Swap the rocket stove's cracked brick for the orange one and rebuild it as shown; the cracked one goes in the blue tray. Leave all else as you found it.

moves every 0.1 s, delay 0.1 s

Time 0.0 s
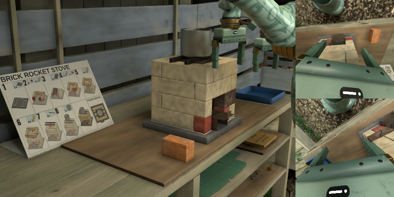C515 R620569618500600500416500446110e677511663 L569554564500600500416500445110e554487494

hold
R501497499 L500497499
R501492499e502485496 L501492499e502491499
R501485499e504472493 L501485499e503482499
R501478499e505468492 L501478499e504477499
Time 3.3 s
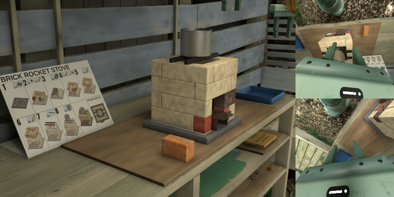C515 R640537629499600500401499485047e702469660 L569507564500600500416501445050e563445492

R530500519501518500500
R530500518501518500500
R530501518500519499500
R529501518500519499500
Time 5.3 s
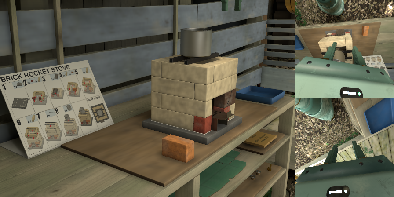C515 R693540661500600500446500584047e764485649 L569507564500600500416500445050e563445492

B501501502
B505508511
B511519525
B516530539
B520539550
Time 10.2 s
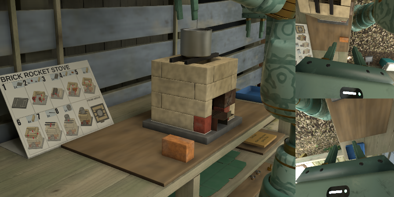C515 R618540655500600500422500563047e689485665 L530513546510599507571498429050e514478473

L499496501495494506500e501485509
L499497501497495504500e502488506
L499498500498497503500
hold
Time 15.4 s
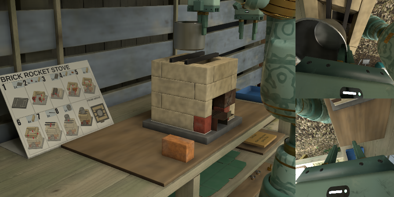C515 R606541645501600501422500563047e673481668 L548530592500600500578500437003e516475526

R470502471e455492497 L454498474
R470502472 L453499474
R469501472 L453501474
R469501471 L455509476
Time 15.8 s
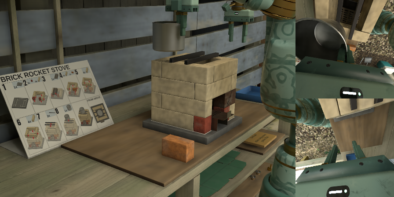C515 R592542633501600501422500563047e654478668 L527530581501600500578500437003e512475510

R469502471 L458517478
R469502472 L463528483
R469502472 L469537488
R469502472 L474543493
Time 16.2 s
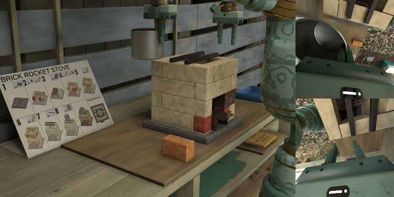C515 R578543620501600501422500563047e635477663 L508538572501600500578499437003e510479500

R469502472 L478546498
R469502472 L480549500
R469502472 L481549501
R469502472 L482548501
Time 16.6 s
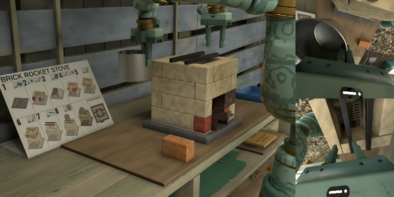C515 R564544608501600501422500563047e618478654 L497558570500600499578499437003e508490500

R470501472499499501500 L482549502
R471502473 L482549503
R473503476 L483549504
R480503481 L485549506
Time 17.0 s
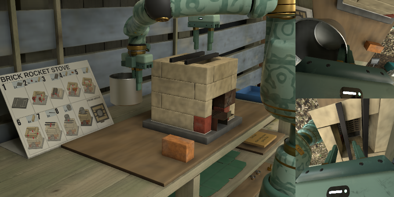C515 R550545597501600500422501562047e605480642 L488580570501600499578499437003e509502505

R487502486 L488547508
R493501493 L491539509501501501500
L494529508
L498514505
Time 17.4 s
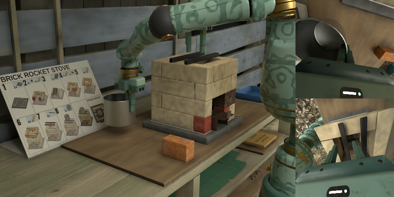C515 R543547590500600500422500562047e599481635 L482600573501600499578499437003e512515515

L501503503
hold
hold
hold
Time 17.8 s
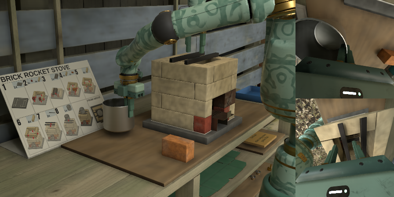C515 R543547590500600500422500562047e599481635 L482604574500600500577500437003e514517517

hold
L500499501
hold
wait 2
R506502506 L501504500
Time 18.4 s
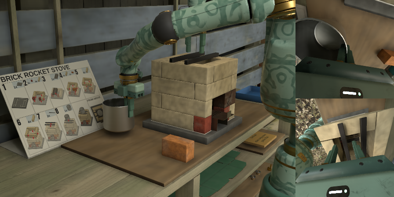C515 R543547591500600500422500562047e599481636 L482604574500600500577500437003e514518518

R512505514500501500500 L501509499
R517509521 L501512500
R520512524 L500512501
R517514520 L500510500
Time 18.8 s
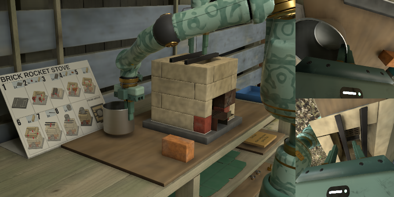C515 R548549596500600500422500563047e603482641 L482608574500600500577500437003e515520519

R511513513 L500506500
R505508505 L500503500
hold
R500500500 L501502499
